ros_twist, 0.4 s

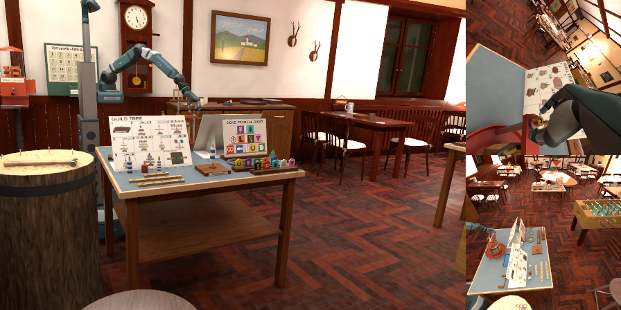R 505 -550 1018, -11 -13 -99, 78 -63 0, 22, tips 15 21 125, 15 73 125, 7 44 72. Base. Camera -415 -2667 1311, 49 84 -25, 87 -49 5

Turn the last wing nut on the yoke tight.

twist: {linear: {x: -0.003, y: 0.006, z: 0.014}, angular: {x: 0.06, y: -0.03, z: -0.08}}
gripper: {position: 0.021}
thumb: {thumb_x: 0.000, thumb_y: 0.000, thumb_z: 0.000}
index: {index_x: 0.000, index_y: 0.000, index_z: 0.000}
middle: {middle_x: 0.000, middle_y: 0.000, middle_z: 0.000}
cmd_vel: {linear: {x: 0.000, y: 0.000}, angular: {z: 0.000}}
